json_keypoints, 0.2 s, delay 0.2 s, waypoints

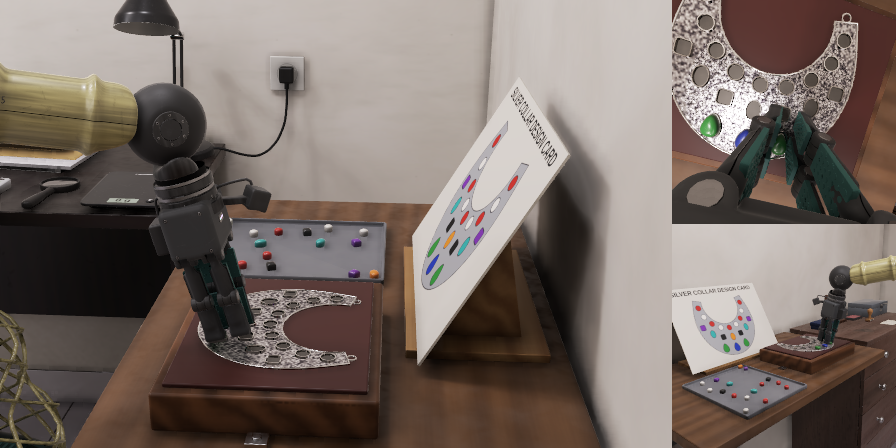R 795 -418 920, 25 4 -97, 16 -99 0, 16. Base. Camera 1123 -1292 1380, -21 91 -35, 97 23 1
{"arm": {"points": [765.6, -422.5, 1036.5, 792.5, -400.4, 920.3, 798.4, -435.6, 920.4]}, "base": [0.0, 0.0, 0.000]}

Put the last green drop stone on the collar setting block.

{"arm": {"points": [765.1, -422.0, 1035.9, 791.2, -394.9, 919.7, 798.8, -440.1, 919.9]}, "base": [0.4, 0.0, -0.001]}
